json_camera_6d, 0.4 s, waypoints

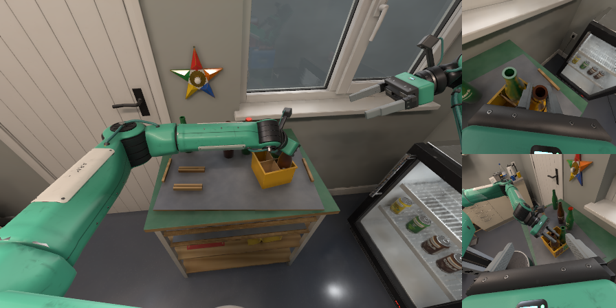R 358 -135 494, -86 28 42, 19 -59 79, 110. L 225 -27 688, 58 14 80, 65 51 -56, 27. Camera 635, 0 -73 -68
{"right": {"position": [0.358, -0.135, 0.494], "rotation": [-0.466, -0.760, -0.453, 0.192, -0.586, 0.787], "gripper": 0.110}, "left": {"position": [0.225, -0.027, 0.688], "rotation": [0.489, -0.848, -0.206, 0.654, 0.512, -0.557], "gripper": 0.027}}

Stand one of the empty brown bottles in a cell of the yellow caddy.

{"right": {"position": [0.358, -0.135, 0.493], "rotation": [-0.467, -0.760, -0.452, 0.192, -0.586, 0.787], "gripper": 0.110}, "left": {"position": [0.225, -0.024, 0.690], "rotation": [0.488, -0.848, -0.206, 0.654, 0.512, -0.557], "gripper": 0.039}}
